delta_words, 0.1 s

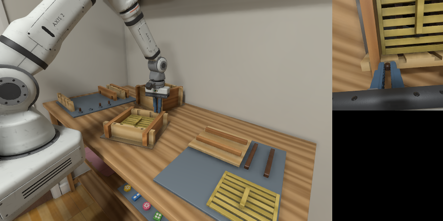R -36 330 779, 0 100 0, -95 0 30, 11. Base. Camera 413, 1 39 92, 100 -2 0

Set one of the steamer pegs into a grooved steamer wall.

R down 1 tipaway 0 close 10 B500500500
